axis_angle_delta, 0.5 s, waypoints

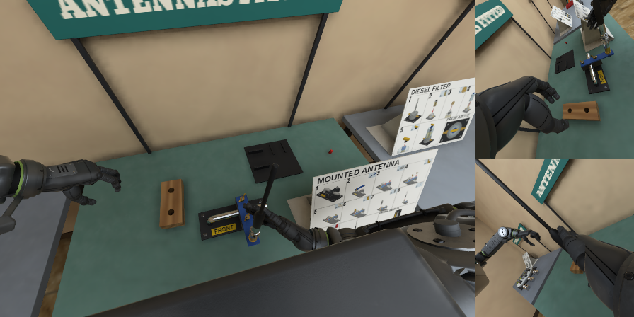R 189 -80 286, -21 98 -1, 98 21 0, 23, tips 46 89 60, 22 120 82, 4 129 85, -15 122 82, -33 104 71. L 370 235 321, 0 0 -100, -50 87 0, 40, tips 13 -12 105, 20 -65 105, 6 -66 105, -8 -34 56, -18 -33 50. Base. Head -14 55. Camera 129 -20 710, 55 -14 -82, -24 -97 0

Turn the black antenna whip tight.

right position: 0.4 -1.2 0.1; rotation: 0.57 0.29 -0.77 1.0; gripper: 2.4; thumb: 0.0 -0.2 0.3; index: 0.1 0.0 -0.1; middle: 0.0 -0.1 0.1; ring: 0.0 0.0 0.1; little: -0.1 -0.1 0.0
left position: -0.1 0.3 0.0; rotation: -0.77 -0.62 0.14 0.1; thumb: 0.0 0.1 0.0; index: 0.0 0.0 0.0; middle: 0.0 0.1 0.0; ring: 0.0 0.0 0.0; little: 0.0 0.0 0.0
base: 0.0 0.0 0.0
head: 0.5 -0.3
